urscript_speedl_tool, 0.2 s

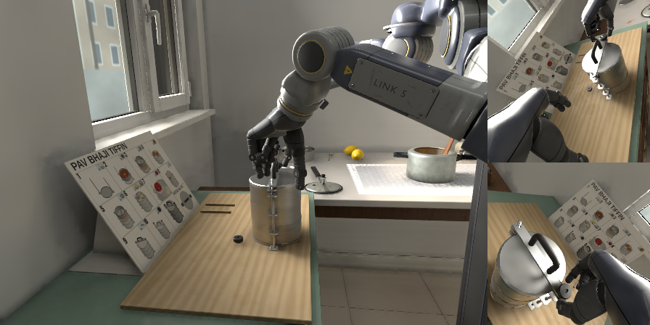R 80 240 907, -3 100 0, -97 -3 -25, 17, tips 15 24 124, 15 69 125, 6 43 74, -10 41 66, -22 39 60. L 58 182 595, 0 100 0, 58 0 -82, 84, tips 15 3 124, 24 -96 125, 7 -96 126, -10 -40 66, -21 -39 60. Base. Camera 429, -1 25 97, 100 5 0

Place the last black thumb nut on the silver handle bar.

speedl(in_tool([0.000, 0.000, 0.000, 0.00, 0.00, 0.00]), a=5) # right
rq_move(210) # right
set_thumb([0.000, 0.000, 0.000]) # right
set_index([0.000, 0.000, 0.000]) # right
set_middle([0.000, 0.000, 0.000]) # right
set_ring([0.000, 0.000, 0.000]) # right
set_little([0.000, 0.000, 0.000]) # right
speedl(in_tool([0.000, 0.000, 0.000, 0.00, 0.00, 0.00]), a=5) # left
rq_move(58) # left
set_thumb([-0.001, 0.027, -0.005]) # left
set_index([-0.030, -0.031, -0.005]) # left
set_middle([-0.010, 0.189, -0.096]) # left
set_ring([0.000, 0.000, 0.000]) # left
set_little([0.000, 0.000, 0.000]) # left
set_base([0.000, 0.000, 0.00])
